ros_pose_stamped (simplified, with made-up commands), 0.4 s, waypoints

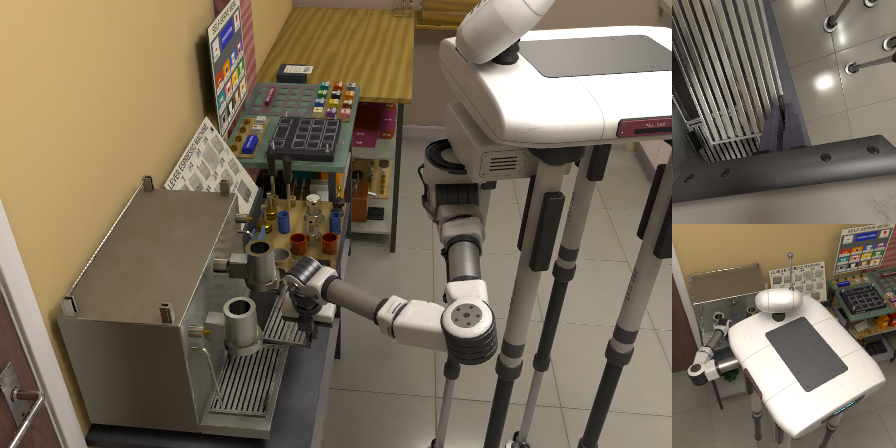R 554 48 141, -7 -26 -96, -94 33 -2, 5. Base. Camera 651 1141 1211, -11 -81 -57, -99 14 0
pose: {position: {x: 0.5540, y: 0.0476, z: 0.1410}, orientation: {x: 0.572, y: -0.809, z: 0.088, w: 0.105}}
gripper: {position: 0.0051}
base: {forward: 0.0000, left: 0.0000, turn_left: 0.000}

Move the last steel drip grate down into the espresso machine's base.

pose: {position: {x: 0.6121, y: -0.0136, z: 0.1112}, orientation: {x: 0.597, y: -0.788, z: 0.112, w: 0.098}}
gripper: {position: 0.0000}
